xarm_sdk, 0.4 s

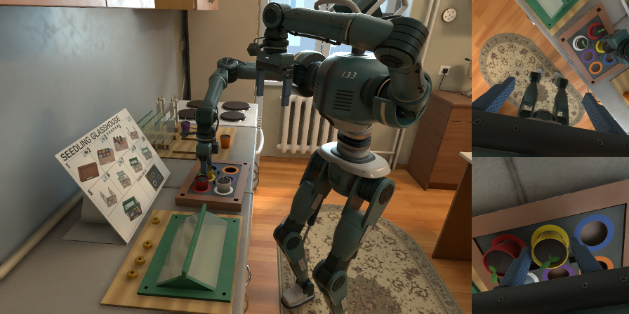R 518 -172 60, 0 0 -100, -61 -79 0, 63. L 413 53 378, 0 0 -100, 0 -100 0, 110. Base. Camera 940 757 596, -46 -78 -42, -87 50 2
right.set_servo_cartesian([518.5, -172.3, 60.3, -179.7, -0.1, -37.6])
right.set_gripper_position(487)
left.set_servo_cartesian([413.5, 53.1, 377.7, 180.0, 0.0, 0.1])
left.set_gripper_position(850)
base.move(0.0, 0.0, 0.0)

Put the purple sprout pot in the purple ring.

right.set_servo_cartesian([516.3, -183.4, 101.2, -179.8, 0.0, -37.2])
base.move(0.0, 0.1, 0.0)
